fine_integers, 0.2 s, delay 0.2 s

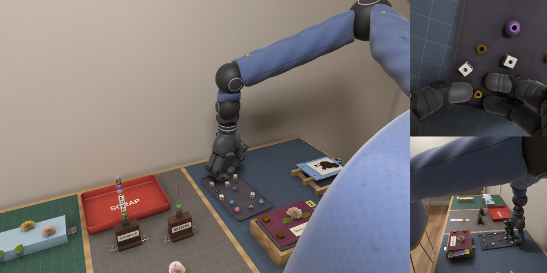R 701 -143 8, 0 0 -100, -19 98 0, 13, tips 0 -19 159, 15 17 160, -15 17 160. Camera -28 330 609, 78 -42 -46, -48 -88 -1
70089,-14349,776,2923,-31242,66,1328,0,-1877,15883,1517,1689,15994,-1517,1713,15985

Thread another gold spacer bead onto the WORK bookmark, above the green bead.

70090,-14374,776,2924,-31250,63,100,0,-1231,15885,1517,1010,16001,-1517,1034,15992
